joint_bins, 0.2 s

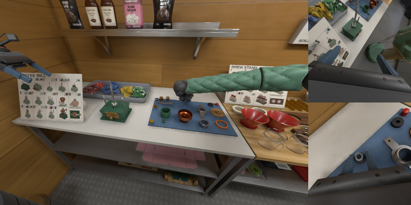R joints 105 27 -114 105 -123 84 -67, 848 -78 47, 58 -33 -75, -49 -87 0, 34. L joints 91 105 -67 109 138 -93 -47, 471 634 312, 19 -67 -72, -89 -42 15, 110. Torso joints 479. Camera 145 24 485, 80 18 -58, 22 -98 0

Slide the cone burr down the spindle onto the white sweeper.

132 121 134 133 133 133 127 53 128 128 128 128 128 128 128 255 128
